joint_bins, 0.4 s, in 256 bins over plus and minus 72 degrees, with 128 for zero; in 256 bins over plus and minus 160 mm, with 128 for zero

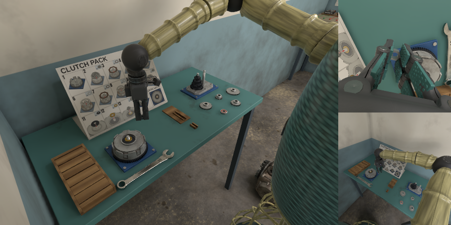R joints 106 18 70 103 103 73 -149, 667 96 105, -1 0 -100, -76 65 1, 15. Torso joints 638. Base. Camera 179 522 597, 51 -62 -60, -78 -63 -1

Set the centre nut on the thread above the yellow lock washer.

127 112 131 121 130 128 132 1 128 128 128 128
